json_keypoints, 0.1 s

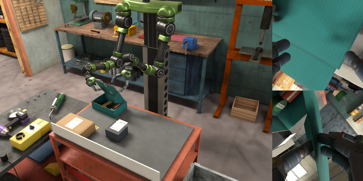R 584 -77 1003, -11 96 -27, -82 7 57, 2, tips 0 -11 144, 12 7 143, -12 9 145. L 555 73 1056, 59 -38 -72, 3 89 -45, 84, tips 0 51 146, 12 -50 147, -12 -50 147. Base. Camera 1722 1178 1968, -67 -53 -52, -60 80 -4
{"right": {"points": [596.6, -191.4, 1035.8, 592.8, -77.4, 996.8, 574.7, -75.9, 1009.4], "thumb": [0.0, -11.2, 143.7], "index": [11.5, 6.8, 143.2], "middle": [-11.5, 9.4, 144.8]}, "left": {"points": [484.1, 118.1, 1141.7, 556.2, 119.3, 1032.5, 553.0, 26.1, 1079.2], "thumb": [0.0, 51.2, 145.8], "index": [11.5, -50.1, 146.7], "middle": [-11.5, -50.1, 146.7]}, "base": [0.0, 0.0, 0.000]}

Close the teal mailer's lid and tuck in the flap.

{"right": {"points": [596.2, -192.0, 1034.4, 591.4, -78.0, 995.9, 575.0, -76.6, 1007.4], "thumb": [0.0, 8.4, 134.3], "index": [11.5, -14.8, 129.2], "middle": [-11.5, -11.1, 133.9]}, "left": {"points": [475.3, 72.5, 1138.4, 570.7, 83.5, 1046.7, 526.0, -20.6, 1058.4], "thumb": [0.0, 56.4, 145.8], "index": [11.5, -55.0, 146.7], "middle": [-11.5, -55.3, 146.7]}}
